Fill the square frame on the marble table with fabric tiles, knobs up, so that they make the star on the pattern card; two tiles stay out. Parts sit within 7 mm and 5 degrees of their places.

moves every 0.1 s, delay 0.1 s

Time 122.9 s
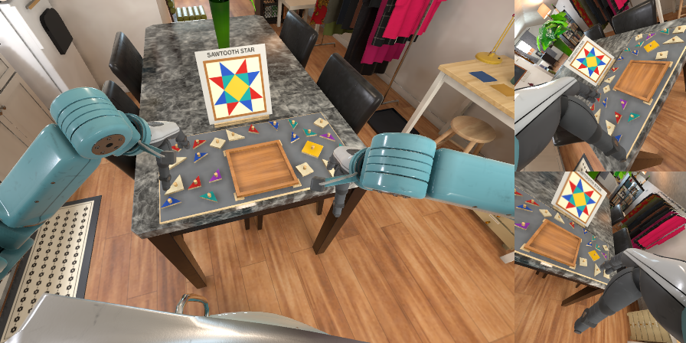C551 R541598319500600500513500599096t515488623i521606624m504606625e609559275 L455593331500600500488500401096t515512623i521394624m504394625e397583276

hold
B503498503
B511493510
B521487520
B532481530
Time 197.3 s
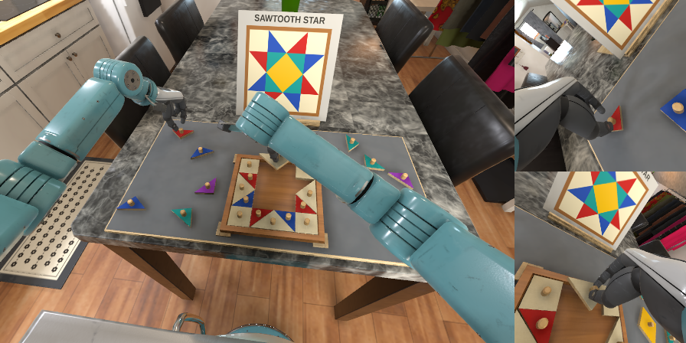C551 R513605348502600502553497585001t515535624i516557625m507545562e557576285 L441609383500600499462499407010t515471624i515435625m506457574e409571294

hold
hold
R500507499500502500500e501498501 L500505500
R501513498500504500500e502497502 L500509501
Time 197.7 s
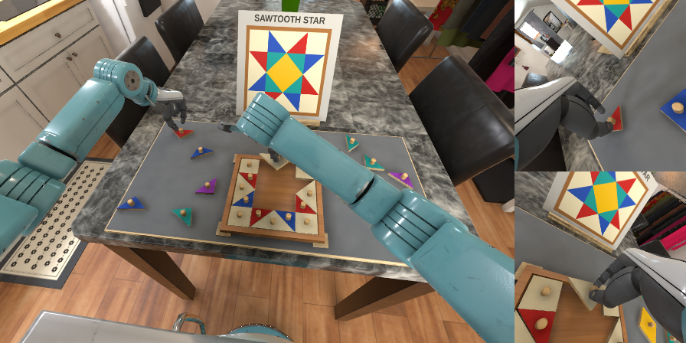C551 R513606348501600502554497584001t515535624i516557625m507545562e558576285 L441609383500600500462499407010t515471624i515435625m506457574e409572294

R502514499500504500500e503498502 L500510501
R501512500e503499501 L500509500
R500509501e502498501 L500507500
R499507501e502497502 L500505500
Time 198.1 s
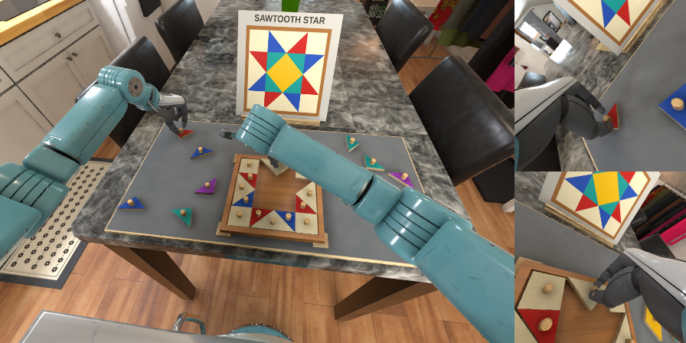C551 R514612348502600502557497582001t515535624i516557625m507545562e559575285 L441613383500600500462499407010t515471624i515435625m506457574e409573294

hold
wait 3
Rt502509497i502491497 Lt500497500i500503500
Rt500503499i500497499 Lt500495500i500504500
Rt500499500i500501500 Li500504500
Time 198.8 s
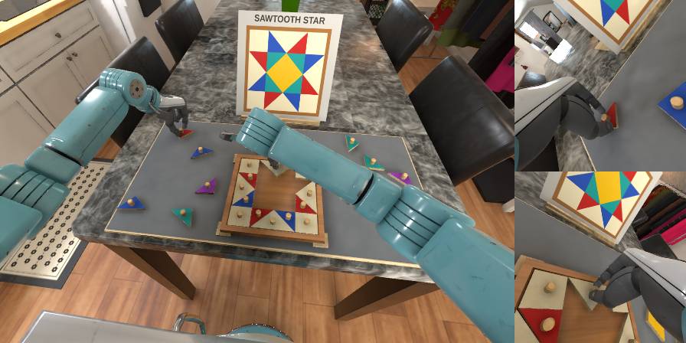C551 R514612348502600502557497582001t515535624i516557625m507545562e559574286 L441614383500600500462499407008t515470624i515437625m506457574e409573294

Rt500499500i500502500 Lt500496500i501505500
Rt500498500i500502500 Lt500501500i500501500
Rt500498500i499502500 Lt500496499i500504499m500500499
Rt500495500i499505500m500500502 Lt501492498i501508498m500500497
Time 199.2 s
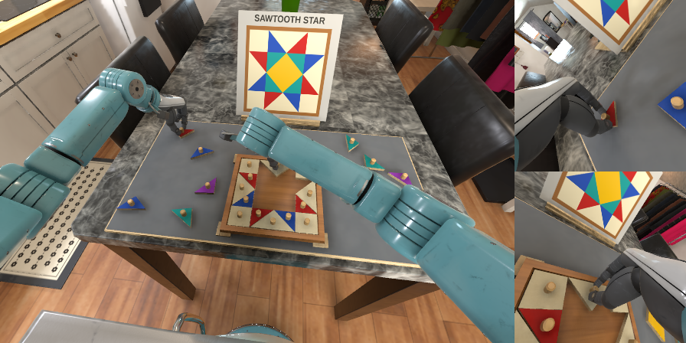C551 R514612348502600502557497582004t515533624i516559625m507545562e559574286 L441614383500600500462499407003t515467624i516440626m506457574e409573294

Rt500494500i499505500m500499505 Lt500491498i501508498
Rt501494500m500499508 Lt500495499i501505499m500500497
Ri500502500m500499504 Lm500500497
R500499500m500500502 L500498500i501505498m500500497
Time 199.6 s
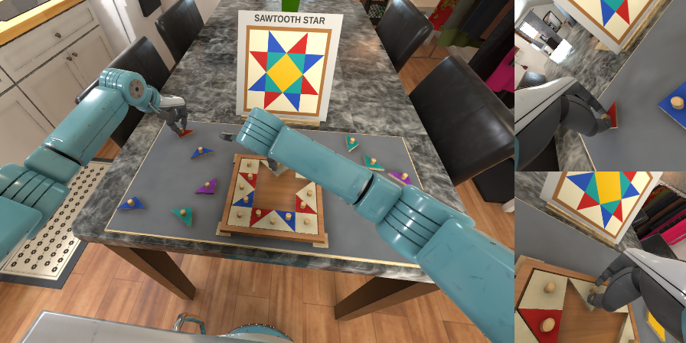C551 R514612348502600502557497582011t515527624i515563625m507544568e559574286 L441614383500600500462499407001t515465624i516442625m507457571e409573294

R500493500m499500502 L500490500m500500497
R501488500500499500500t500502500i500501500 L501481500
R506486498499497500500m500500502 L505478497501499500500m500500497
R513487495499494500500t500503500m500500502 L512481494500497500500
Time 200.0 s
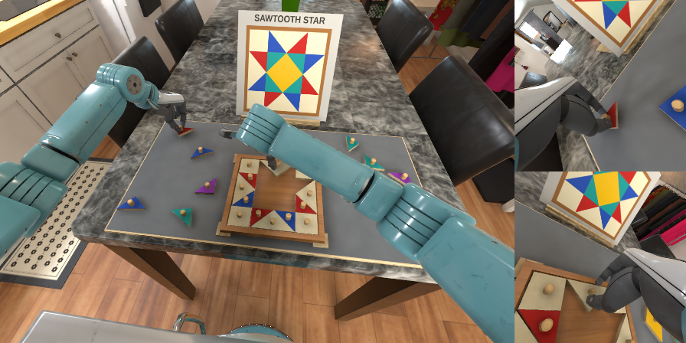C551 R514609348501600502556497583012t515527624i515565625m506544570e561573286 L442609383500600500463500407001t515465624i516442625m507457568e409571294

R524491491500489500500m500500502 L522489488500494500500e500502499
R534496488500484500500m500500502 L533494483500492500500e504507498
R544498484499479500500m500500502 L541497479500489500500t501494498m500499499e510511497
R549498482499476499500m500500502 L546498477501488500500t501493498i501506498
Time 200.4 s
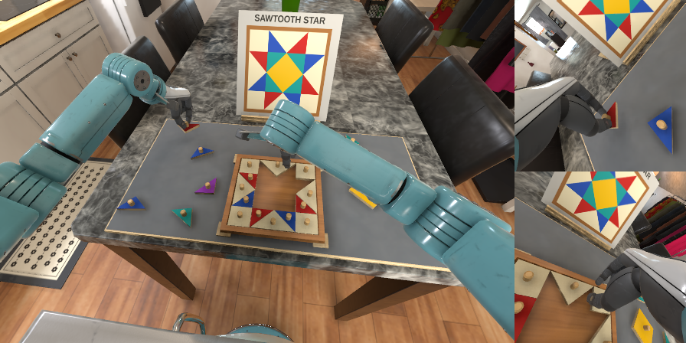C551 R525606344501600502540498592010t515529624i515565625m506543573e580575282 L452604378500600500472500404001t515465624i516442625m507456566e410574294

R551498481499475500500 L547499475501488500500t501492498i501508498m500499498
R550498481499476500500 L547499475500487500500t501491497i501509497
R550498482499476500500e560483462 L547499475500487500500t501490497i501511497
R550499482499475500500 L548499475500488500500t502488496i502512496m500500499
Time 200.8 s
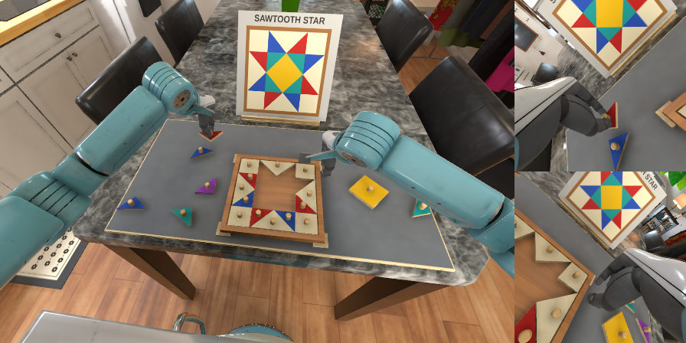C551 R546605336501600502505498600010t515529624i515565625m506543574e607572267 L472604368500600501490501401000t515464624i516442625m507455564e421579294

R551500482499475500500 L548500475500488500500
R551501481499476500500 L547500476500487500500
R550501482499476500500 L547501476501487500500t501488496
R550501482499476501500 L547502476501488500500
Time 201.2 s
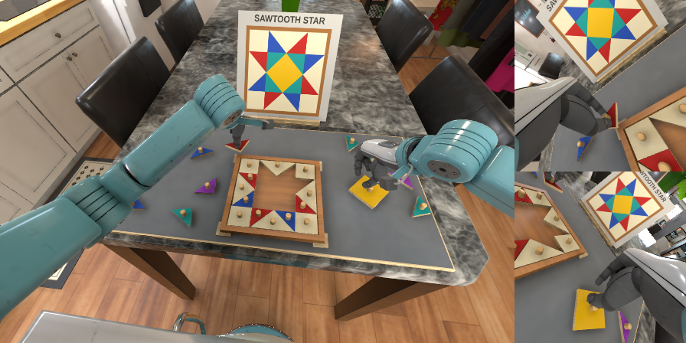C551 R567605328501600501469500595010t515529624i515565625m506543574e625561249 L491604357500600502508502400000t516464624i516442625m507455563e438583295

R551502482499475501500 L547502475500488500500e545499498
R550502483499476500500 L546502476500488501500e544495498
R545502485499479500500 L541502478500489501500e538490500
R537503487500482500500 L535502482501491500500e529487502
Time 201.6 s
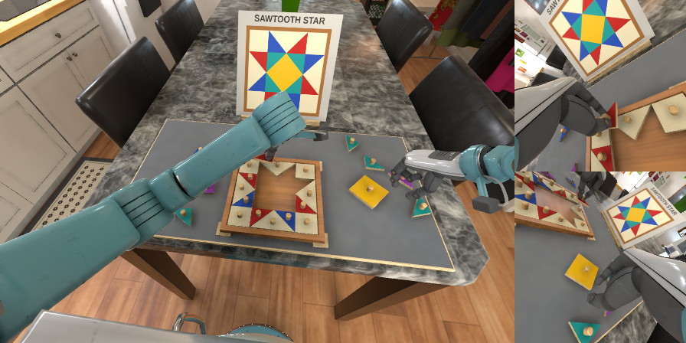C551 R588606321501600500439500579010t515529624i515565625m506543574e632551236 L511605347499600502526503403000t515464624i516442625m507455563e456581294

R525506490500486500500 L524502487500494499500e520489503
R515508494500491500500 L514502492500496500500e512493502
R507506498 L506501497
Lt501492498i501508497
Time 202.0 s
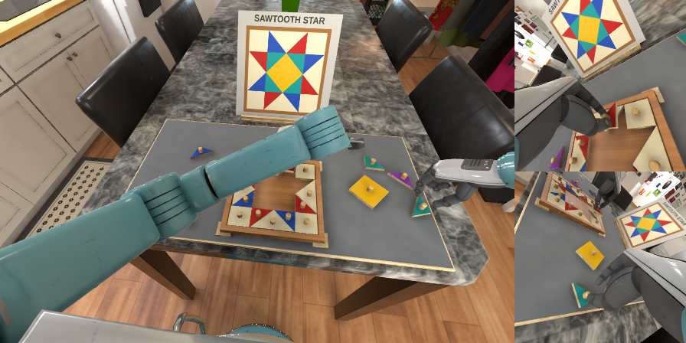C551 R598608317500600501426500568010t515529624i515565625m506543574e633550234 L520605342498600503534503406000t515464624i516442625m507455563e462577295

L500500500t501495499i501505498
Lm500500501
L500501500
R499503500 L500505499500499500500
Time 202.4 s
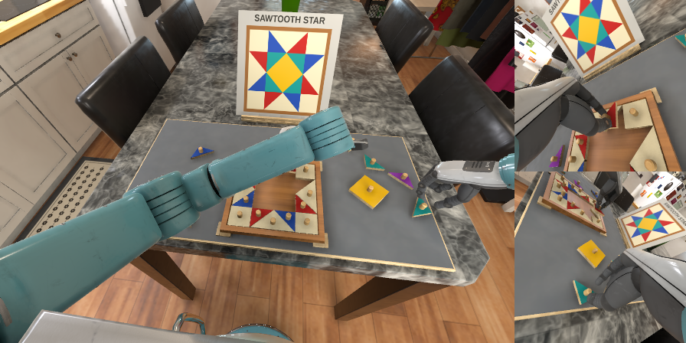C551 R598608317500600500426500568010t515529624i515565625m506543574e633550234 L520605342499600503534503406001t515465624i516442625m507455564e462577295

R498507500 L499511498501497500500e497499501
R499511500 L499514498501497500500e495498503
R500511501 L499513500e495498503
R500509500 L501511501e498499502
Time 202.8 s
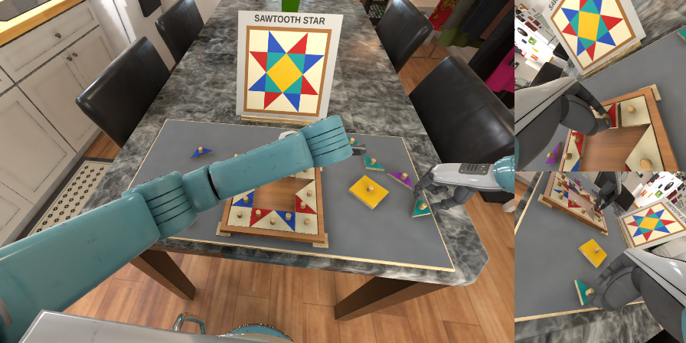C551 R597612317500600500426500567010t515529624i515565625m506543574e632552235 L520610342498600504537504407001t516464624i516442625m507455564e461577295

R500506500 L503507504e500496503
R500504500 L502504504e501496503
R500502500 L501502502
hold
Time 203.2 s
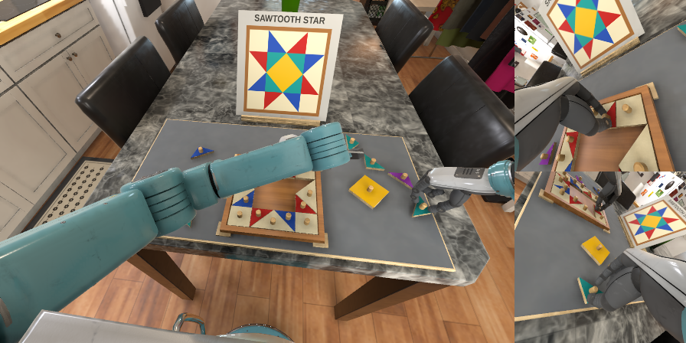C551 R598614317500600500426500568010t515529624i515565625m506543574e632552235 L521612343498600504537504407001t515464624i516442625m507455564e461576296

Lt501493498i500507498m500500501
Lt502492498i501508498m499500500
L500500500t502491497i501510497m500500499
hold
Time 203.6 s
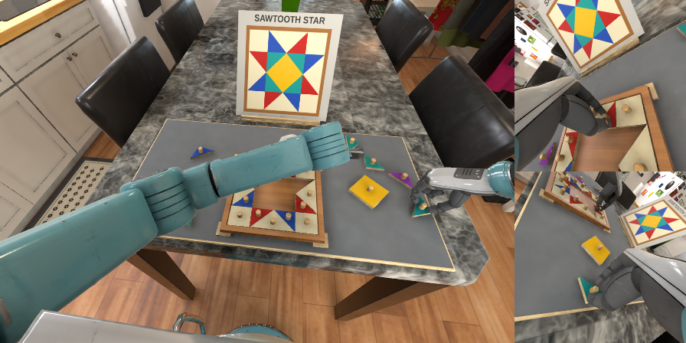C551 R597614317500600500426500568010t515529624i515565625m506543574e632552235 L521612343499600504537504407001t515464624i516442625m506455564e461576296

Lt502490497
hold
Rt500502500i500498500 Lt501492498i501508498
Rt500504500i500495500 Lt500497499i500503499
Rt500504500 Lt500501500i500499500
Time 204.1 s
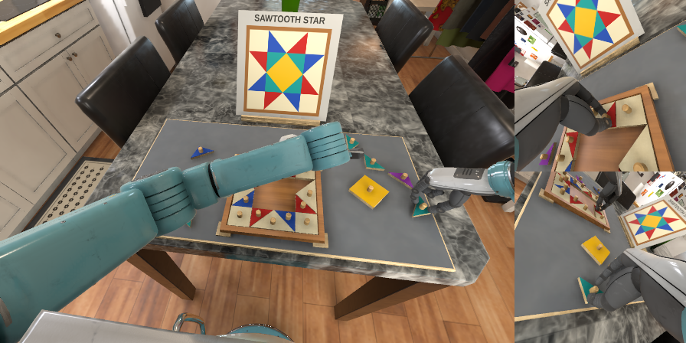C551 R597614317500600500426500567009t516530624i515564625m506543574e632552235 L521612343498600504537504407001t516464624i516442626m507455563e461576296

Rt499504500i500495500 Lt500502500
Rt500504500i501495500 Lt500502500i500498500
Rt500504500 Lt500502500
Rt500501500 Lt500505500i499495500m500500501
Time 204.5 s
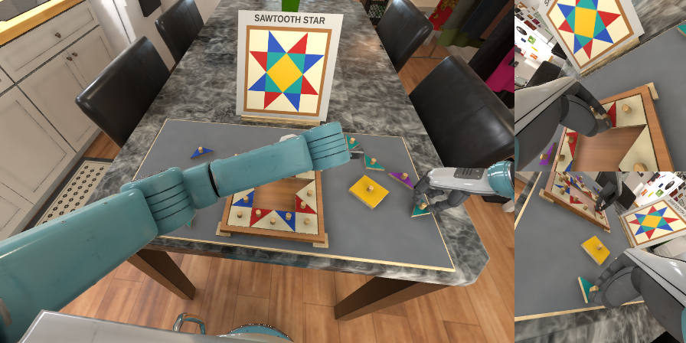C551 R597614317500600500426500568002t515534624i516559626m506543574e632552235 L521612343498600504537504407003t515466624i516440626m507455563e461576296

Rt501505498i501494498m500500499 Lt500505500m500500502
Rt501510497i501489496m500500497 Lm500501507
Rt501513496i502487495 Lt500503500i500499500m500501504
R500499500t501512496m500500497 Lm500502505
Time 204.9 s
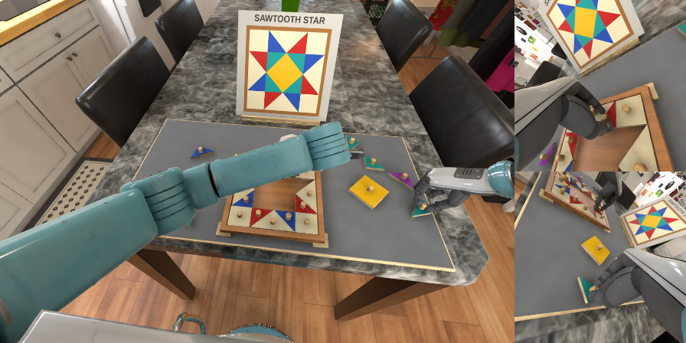C551 R597614317500600500426500568000t515535624i516557625m506543572e632552235 L521612343498600504537504407010t515471624i515435626m507456568e461576296

R500491500t501513496m500500497 L500495500t500501500m499501504e499495504
R499482500m500500497 L500490501t500499500e497489508
R495478500m500500497 L495486502500504500500t500499500e489486512
R489480500499501500500 L490487503500508500500m500499502e479486514
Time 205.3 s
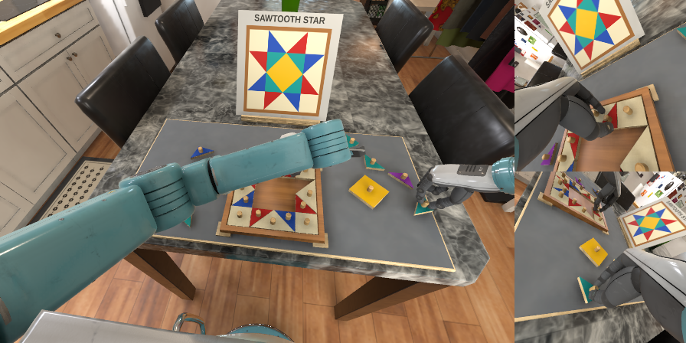C551 R597609317500600500426500568000t515535624i516557625m506544569e632550234 L521609343499600504536504407010t515472624i515435626m506458572e459572299

R477486501500503501500m500500497 L481491506499515500500e466491513
R465494501500504501500 L474495509499522501500e454496510
R454497501500505500500m500500497 L466497512499528501500m500499501e442497507
R448498501500505500500 L461498513498533501500e435498501
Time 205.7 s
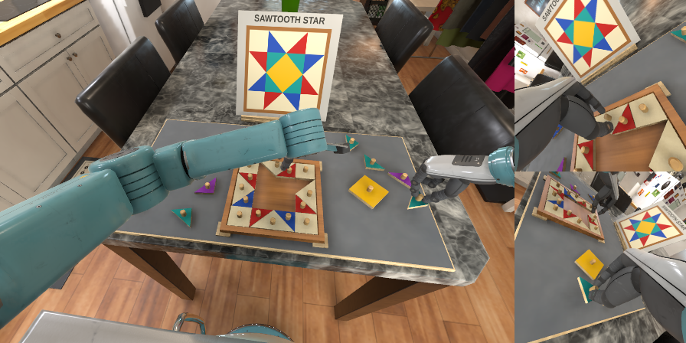C551 R586604318500600500429500571000t515535624i516557625m506544566e632552237 L512606346498600504512504401010t515471624i515435626m506457573e441570304

R445498501501505501500m500501498 L458498514498535500500m500500501e433496494
R445498501501506501500 L457499514498536500500
R446499501500506501500 L457499514499536500500
R446500501500506501500 L458500514499536500500
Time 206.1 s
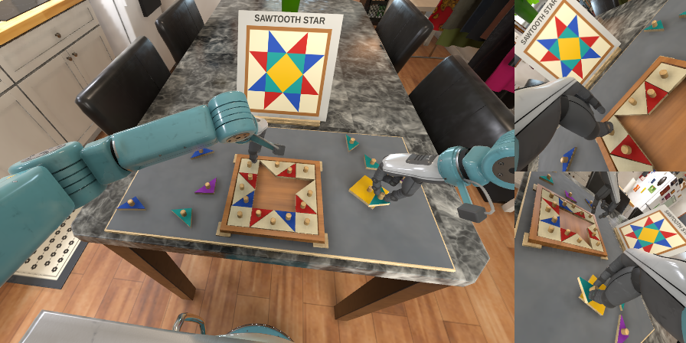C551 R563604318500600501435499576000t515535624i516557625m507545564e626559247 L495606351499600502462501408010t515471624i515435626m506457574e415566300

R445501501501506501500 L458500515499536500500
R445501501501506500500 L458501515498536500500
R446502501500506500500 L457501515498535500500
R446502501500506501500 L458502515499535499500
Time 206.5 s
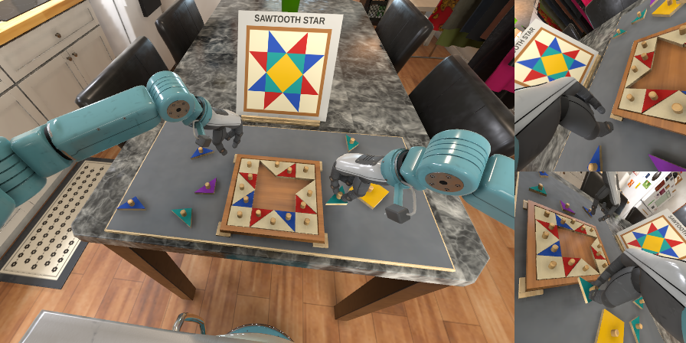C551 R540604319499600502442498581001t515535624i516557625m507545564e614569261 L477606357499600501421499439010t515471624i515435626m506457574e402560297

R451503501501505501500 L463502513500532499500
R458503501501504500500 L468503510499528500500
R470502500500503500500 L477505507499521500500
R481502500500502500500 L486508505500514500500
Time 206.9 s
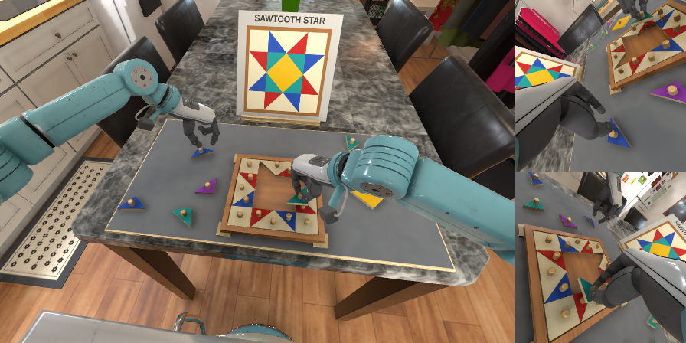C551 R521605319499600502448497585001t515535624i516557625m507545564e599576271 L462607362500600500403500477010t515471624i515435626m506457574e404559298

R491501500 L493507502500507500500
hold
R500500500
hold
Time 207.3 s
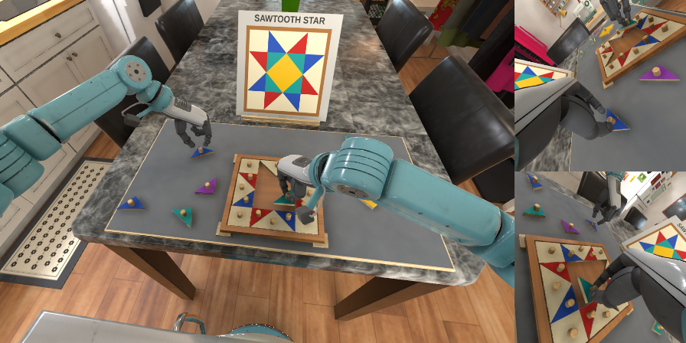C551 R517605319499600502449497586001t515535624i516557625m507545564e597576272 L459609363500600500401500486010t515471624i515435626m506457574e405559299

hold
R501506500500501500500 L501504501
R502513500 L501508501
R502515500500501500500 L501511500500500501500
R501513500t502513496m500500499 L500510500
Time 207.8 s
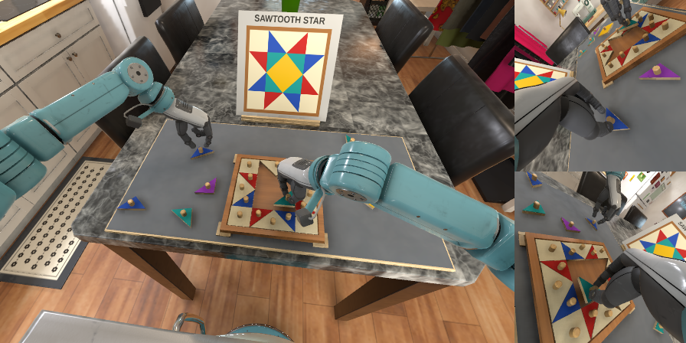C551 R518609319499600502450498586001t515535624i516557625m507545564e597578270 L459611363500600500401500486010t515471624i515435626m506457574e406560299

R501510498 L500507500
R502507496 L500505500
Rt502511497i501490497
Rt501507498i500494498
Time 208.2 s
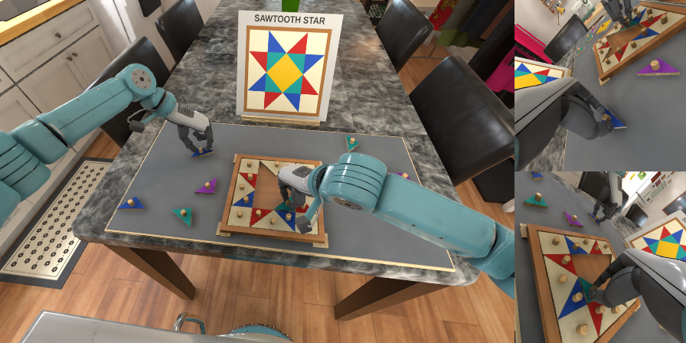C551 R518612318499600502450497587000t516535624i516557625m507545563e598579268 L460614363500600500401500486010t515471624i515435626m506457574e406561299

Rt501505498i500495498m500500501
hold
Rm500500502
hold
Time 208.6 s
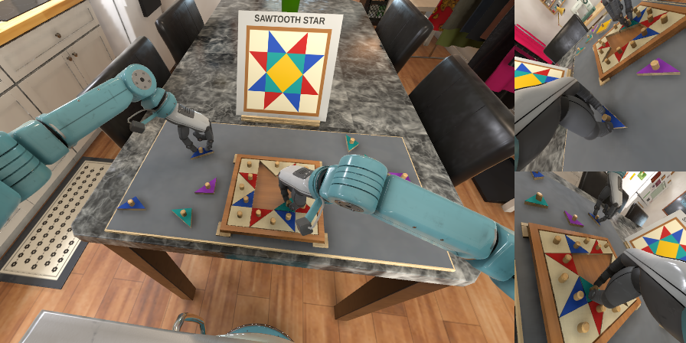C551 R518612318499600502450497587001t516535624i516558625m507545564e598579268 L460614363500600500401500486010t515471624i515436626m506457574e406561299

R500500500
Rt501504499i501496499 Lt500498500i500503500
Rt500501500i500499500 Lt500496500i501505500
Rt500499500i500501500 Lt500496500i501506500
Rt500499500i500501500 Lt500496500i501506500
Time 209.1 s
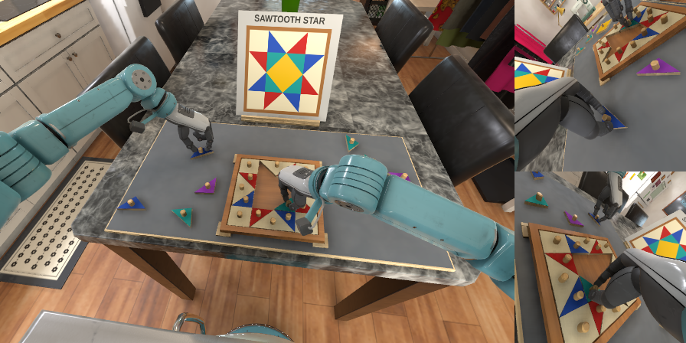C551 R518612318499600502450497587002t516534624i516559626m507545565e598579268 L460614363500600500401500486006t515469624i516438626m506457574e406561299

Rt500498500i500502500 Lt500498500i500505500
Rt500497500i500502500 Lt500496499i500505498m500500499
Rt500496500i499503500m500500499 Lt500492497i501509496m500500497
Rt500497500i499504500m500499503 Lt501488496i502511495
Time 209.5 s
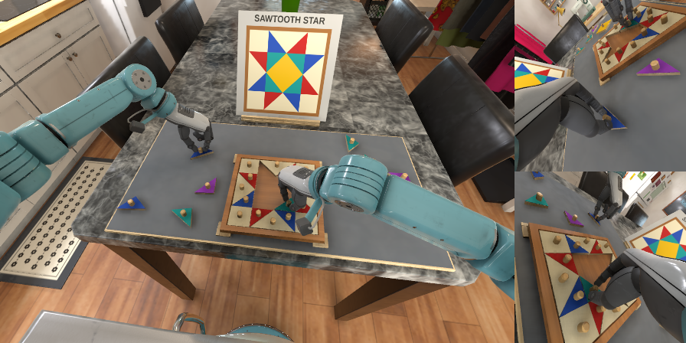C551 R518612318499600502450497587006t516532624i516561626m507545565e598579268 L460614363500600500401500486002t515467624i516443625m506457574e406561299

Rm500499505 Lm500500497
Rm500500504 Lt501489497m500500497
R500499500i500501500m500501504 L500498500m500500497
R500494500m500501503e502495504 L500490500m500500497
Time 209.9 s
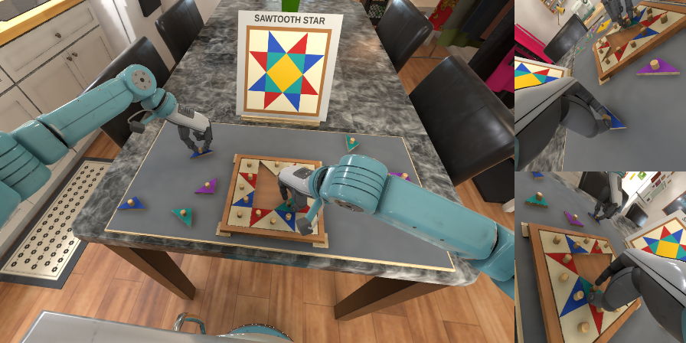C551 R519612318499600502450497587009t516530624i515564626m507544569e598579268 L459614363499600500401499486001t515466624i516444625m506456570e406561299

R501488500 L501481500m500500497
R504486503m499500502 L504478498500496500500
R509487506 L508480497500491500500m500500497
R518491510 L514487495501484500500
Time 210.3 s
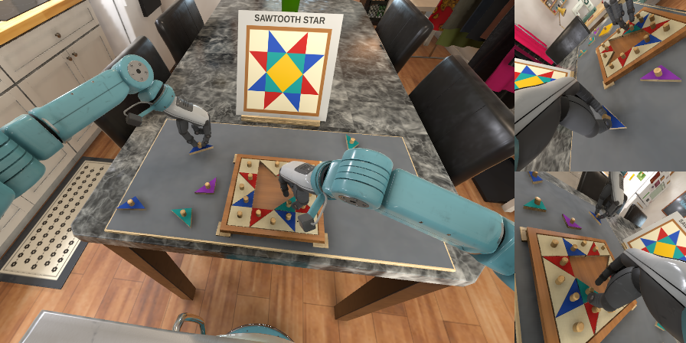C551 R520608319499600503450497587010t516530624i515565626m506545572e600576270 L461607362499600500402499482001t515466624i516444625m506456567e404558298

R527495515499499500500m500499501 L519494492501478500500m500500497e486497493
R535497520 L525498488500471500500
R540497523m500499501 L529497487500467500500
R541498523500499500500m500500501 L531498486501465499500m500499499
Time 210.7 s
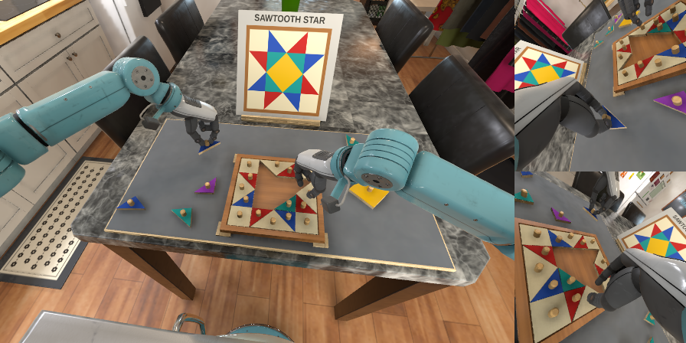C551 R532605325499600502449498586010t516530624i515565626m506544573e608571267 L469604359498600500414499450001t515466624i516444625m507456564e400557296

R542498523 L531499487501464499500
R541499523500499499500 L531500487501464499500
R541500524 L532499488501464499500
R541501524499499500500 L531499488501464499500
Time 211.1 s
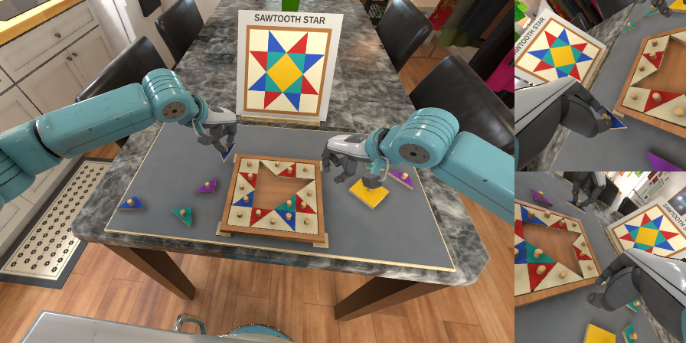C551 R549605335500600501448499585010t516530624i515565626m506544574e614566264 L482603353499600501449500414001t515465624i516444625m507455563e407561299

R542501523 L531500488501463499500
R541501523 L531502487501463499500
R541502523500499499500 L530503487501465500500
R537502521 L527503488501469500500
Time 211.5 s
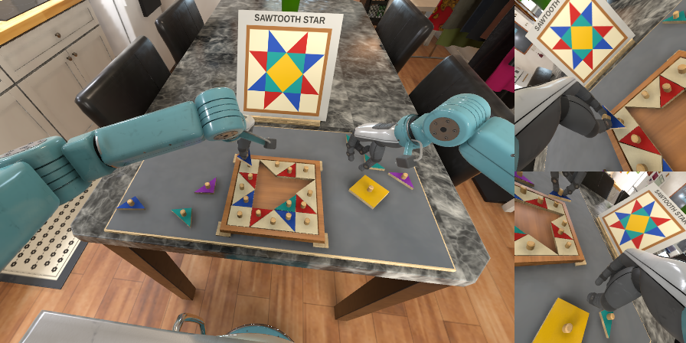C551 R566605345499600500447500585010t516530624i515565626m506544574e616563263 L495603348500600502499502400001t515465624i516444625m507455563e427568303

R530503518 L523503490501473500500
R521506513 L517503493500480500500e535501500
R514508508 L511502495500487500500
R507506503 L505501498500493501500
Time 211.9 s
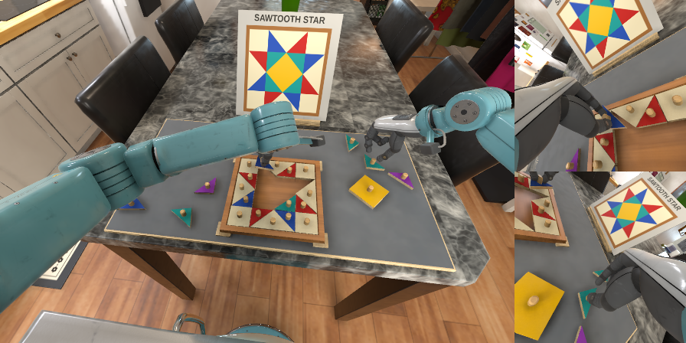C551 R578607352500600500446500584010t516530624i515565626m506544574e615562265 L504605344499600503533503406001t515465624i516444625m507455563e442570303

hold
hold
hold
R500505500 L499507500500499499500
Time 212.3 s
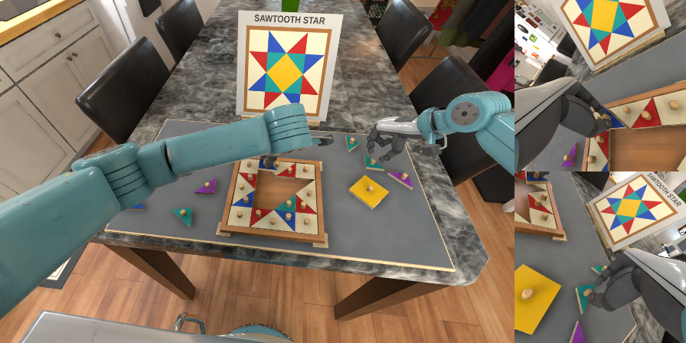C551 R579608352500600500446500584010t516530624i515565626m506544574e615563265 L505605344499600503537503407001t515465624i516444625m507455563e444570303

R500510500 L499514499500498499500
R500511500 L499516499
R500510500500499500500 L500513500t502489496
R500508500 L499510503
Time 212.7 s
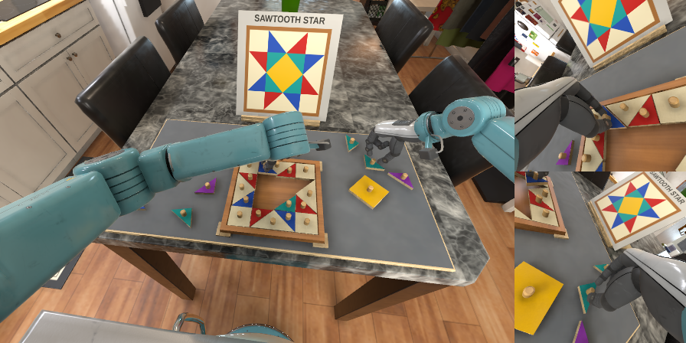C551 R579612352500600500446500584010t516530624i515565626m506544574e614564265 L504610344499600502538502408001t515465624i516444625m507455563e444572302

R500506500 L498506504
L498503503
hold
hold
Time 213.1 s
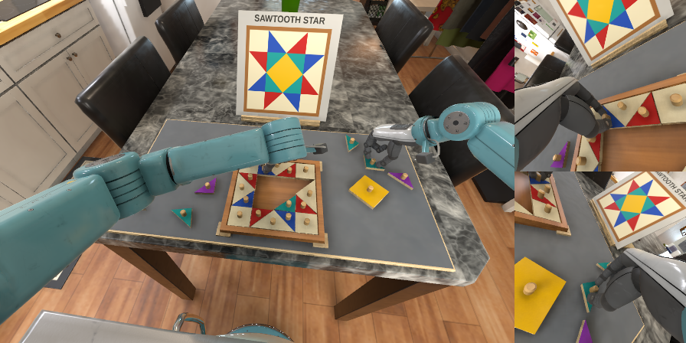C551 R579614352500600500446500584010t516530624i515565626m506544574e614565265 L504612345499600502538503408001t516465623i516444625m507455563e443573302

Rt499502500i500496500 Lt501492498i501507498
Rt499504500i500494500 Lt500497499i500503499
Lt500501500i500499500
Rt500504500i501494500 Lt500501500i500499500
